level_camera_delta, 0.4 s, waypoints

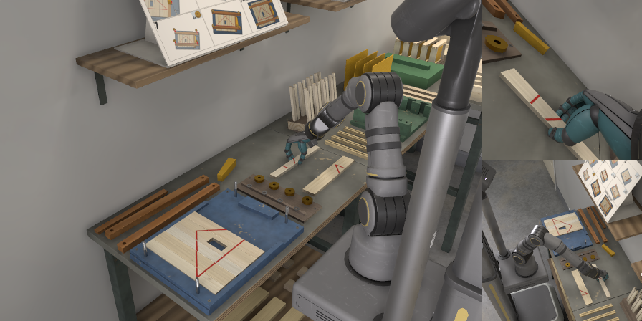R 171 794 1273, 0 100 0, -75 0 66, 19, tips 13 24 104, 18 55 105, 4 55 105. Base. Camera 807, 0 53 85, 100 1 0

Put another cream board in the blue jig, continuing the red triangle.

R485426475500487501485t501515496i500493498m500495498 B500500500
